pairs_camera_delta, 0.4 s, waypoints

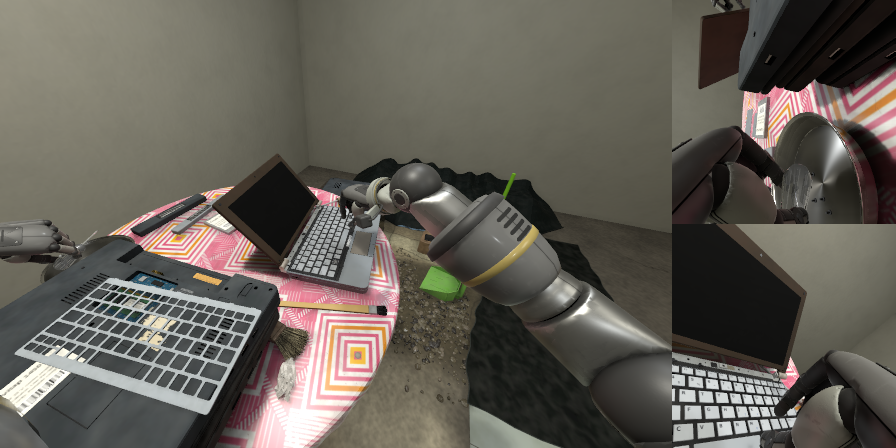R 27 -11 507, -16 61 78, -53 -72 45, 7, tips 13 25 105, 13 53 106, 6 37 62, -8 34 55, -18 33 50. L -527 64 438, -23 39 89, -90 27 -35, 8, tips 13 -24 104, 13 -51 106, 5 -38 52, -9 -36 47, -18 -35 43. Camera 387, 0 -79 -61

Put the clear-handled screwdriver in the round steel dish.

R: position x=+0 y=+0 z=+0 grip=-1 thumb thumb_x=+0 thumb_y=+1 thumb_z=+0 index index_x=+0 index_y=+0 index_z=+0 middle middle_x=+0 middle_y=+0 middle_z=+0 little little_x=+0 little_y=+0 little_z=+0 | L: position x=+0 y=+14 z=+9 rotation rx=-4.0 ry=+0.9 rz=-1.2 grip=-8 thumb thumb_x=+2 thumb_y=-14 thumb_z=-4 index index_x=+2 index_y=+14 index_z=-5 middle middle_x=+0 middle_y=+0 middle_z=+0 ring ring_x=+0 ring_y=+1 ring_z=+0 little little_x=+1 little_y=+1 little_z=+1
